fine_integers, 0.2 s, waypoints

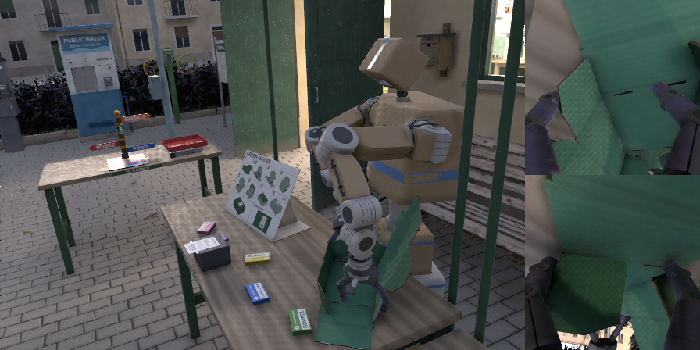R 240 165 60, 4 64 -77, -100 5 0, 119, tips 0 -70 146, 0 67 148. L 259 462 91, -11 -19 -98, 88 -48 0, 90, tips 0 54 146, 0 -53 147. Base. Camera 479 1376 800, 3 -94 -33, -100 0 -8
23978,16486,6004,-17661,18607,6350,11949,0,-6958,14624,0,6651,14827,25896,46151,9149,25992,15362,-2904,9032,0,5356,14633,0,-5336,14655,0,0,0

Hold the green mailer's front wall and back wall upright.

23979,16482,6015,-17655,18603,6341,12111,0,-6978,14676,0,6816,14741,26289,46146,8988,25782,15540,-2996,8127,0,4256,14233,0,-5260,14679,1,8,-6
